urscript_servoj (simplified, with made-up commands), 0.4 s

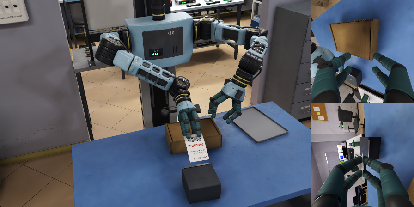R joints 103 12 -123 89 29 -65 -68, 669 -42 857, 92 -6 -39, -39 2 -92, 0, tips 19 -5 131, 19 6 131, -19 6 130, -19 -6 130. L joints 89 35 -86 74 111 -71 -62, 583 95 858, 6 -51 -86, 13 86 -50, 50, tips 19 33 131, 19 -33 132, -19 -33 131, -19 33 131. Torso joints 549. Base. Camera 1437 -310 1461, -85 16 -50, 22 97 -7
right: servoj([1.7982, 0.2128, -2.1420, 1.5449, 0.4994, -1.1260, -1.1849])
right: rq_move(255)
right: set_thumb([0.019, -0.005, 0.131])
right: set_index([0.019, 0.006, 0.131])
right: set_middle([-0.019, 0.006, 0.130])
right: set_ring([-0.019, -0.006, 0.130])
left: servoj([1.5551, 0.6188, -1.5095, 1.2864, 1.9339, -1.2381, -1.0796])
left: rq_move(142)
left: set_thumb([0.019, 0.033, 0.131])
left: set_index([0.019, -0.033, 0.132])
left: set_middle([-0.019, -0.033, 0.131])
left: set_ring([-0.019, 0.033, 0.131])
set_torso([0.549])
set_base([0.000, 0.000, 0.0000])

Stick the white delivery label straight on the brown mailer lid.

right: servoj([1.8337, 0.1771, -2.0778, 1.9231, 0.5432, -1.5043, -1.0332])
right: set_thumb([0.019, 0.004, 0.127])
right: set_index([0.019, -0.007, 0.124])
right: set_middle([-0.019, -0.006, 0.125])
right: set_ring([-0.019, 0.007, 0.124])
left: servoj([1.5540, 0.6184, -1.5102, 1.2856, 1.9329, -1.2369, -1.0801])
